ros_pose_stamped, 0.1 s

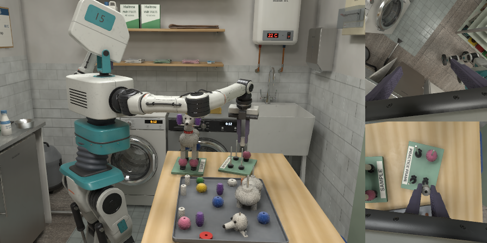R 485 -502 161, 15 8 -99, 47 -88 0, 21. L 350 476 437, 0 0 -100, 0 -100 0, 128. Base. Camera -689 -1346 621, 66 71 -25, 73 -68 1
right_pose: {position: {x: 0.4852, y: -0.5018, z: 0.1606}, orientation: {x: -0.966, y: -0.243, z: -0.082, w: 0.019}}
right_gripper: {position: 0.0208}
left_pose: {position: {x: 0.3498, y: 0.4764, z: 0.4373}, orientation: {x: -1.000, y: 0.000, z: 0.000, w: 0.001}}
left_gripper: {position: 0.1280}
base: {forward: 0.0000, left: 0.0000, turn_left: 0.000}

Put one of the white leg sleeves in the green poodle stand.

right_pose: {position: {x: 0.4852, y: -0.5018, z: 0.1531}, orientation: {x: -0.966, y: -0.244, z: -0.083, w: 0.020}}
right_gripper: {position: 0.0107}
left_pose: {position: {x: 0.3500, y: 0.4764, z: 0.4372}, orientation: {x: -1.000, y: 0.000, z: 0.000, w: 0.000}}
base: {forward: -0.0002, left: 0.0000, turn_left: 0.000}
